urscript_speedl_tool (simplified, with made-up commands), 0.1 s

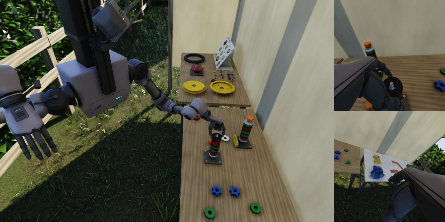R -398 474 443, 0 100 0, 70 0 -71, 96, tips 15 -12 123, 26 105 124, 5 106 125, -16 106 122, -40 102 103. L 299 845 839, 9 89 -44, -95 -4 -29, 33, tips 14 -13 124, 23 -77 126, 5 -45 63, -12 -43 56, -28 -40 51. Base. Camera 1867, 0 62 79, 100 0 0

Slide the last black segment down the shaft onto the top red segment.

right: speedl(in_tool([0.000, 0.000, 0.000, 0.00, 0.00, 0.00]), a=5)
right: rq_move(0)
right: set_thumb([0.000, 0.000, 0.000])
right: set_index([0.000, 0.000, 0.000])
right: set_middle([0.000, 0.000, 0.000])
right: set_ring([0.000, 0.000, 0.000])
right: set_little([0.000, 0.000, 0.000])
left: speedl(in_tool([-0.027, -0.004, 0.056, 0.00, 0.00, 0.00]), a=5)
left: rq_move(208)
left: set_thumb([0.000, 0.000, 0.000])
left: set_index([0.000, 0.000, 0.000])
left: set_middle([0.000, 0.000, 0.000])
left: set_ring([0.000, 0.000, 0.000])
left: set_little([0.000, 0.000, 0.000])
set_base([0.000, 0.000, 0.00])
